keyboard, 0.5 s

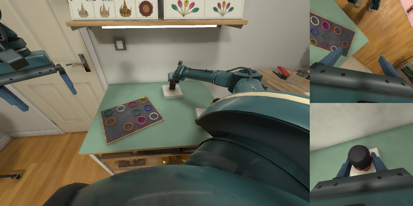R 145 419 719, -4 67 74, 100 1 4, 58. L -317 201 239, 0 100 0, -78 0 -62, 110. Base. Head -38 43. Camera 1352, 0 68 73, 100 0 0

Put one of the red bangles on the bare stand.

R> f56 w1 x4
